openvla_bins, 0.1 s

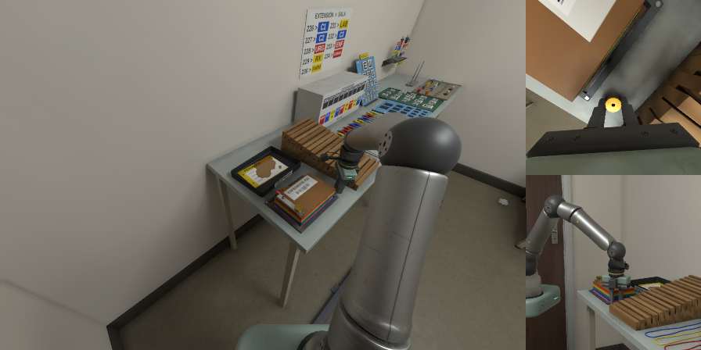R 309 51 801, 0 74 67, 7 -67 74, 26. Base. Head 0 42. Camera 588, 0 -74 -67

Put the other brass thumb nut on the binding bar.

128 126 126 128 125 126 3 128 128 128 128 128
